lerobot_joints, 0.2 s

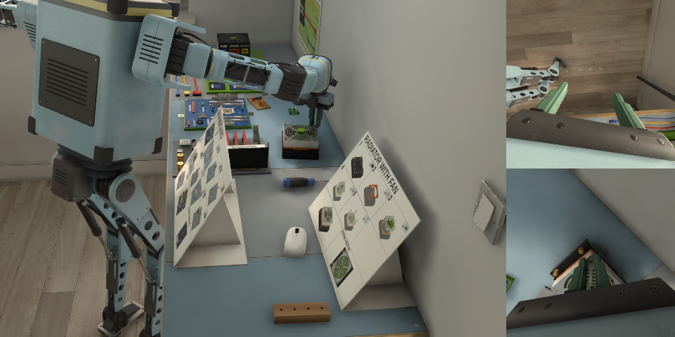R joints 80 47 -76 65 -103 79 -168, 554 -420 76, 0 0 -100, 7 -100 0, 14. L joints 118 104 -95 142 -87 97 -28, 240 420 263, 0 1 -100, 91 41 1, 82. Torso joints 485. Base. Camera -1086 -1296 1021, 70 49 -53, 58 -81 2
{"right_j1.pos": 80.4, "right_j2.pos": 47.5, "right_j3.pos": -76.1, "right_j4.pos": 64.7, "right_j5.pos": -103.0, "right_j6.pos": 78.5, "right_j7.pos": -167.8, "right_grip.pos": 13, "left_j1.pos": 118.1, "left_j2.pos": 103.7, "left_j3.pos": -95.4, "left_j4.pos": 141.8, "left_j5.pos": -87.0, "left_j6.pos": 97.1, "left_j7.pos": -27.6, "left_grip.pos": 75, "t1.pos": 485.1, "forward.pos": 0.0, "left.pos": 0.0, "turn_left.pos": 0.0}

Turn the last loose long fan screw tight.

{"right_j1.pos": 80.0, "right_j2.pos": 47.0, "right_j3.pos": -76.2, "right_j4.pos": 63.6, "right_j5.pos": -103.0, "right_j6.pos": 77.9, "right_j7.pos": -168.1, "right_grip.pos": 13, "left_j1.pos": 118.1, "left_j2.pos": 103.4, "left_j3.pos": -95.3, "left_j4.pos": 141.7, "left_j5.pos": -86.9, "left_j6.pos": 97.2, "left_j7.pos": -27.4, "left_grip.pos": 75, "t1.pos": 484.7, "forward.pos": 0.0, "left.pos": 0.0, "turn_left.pos": 0.0}
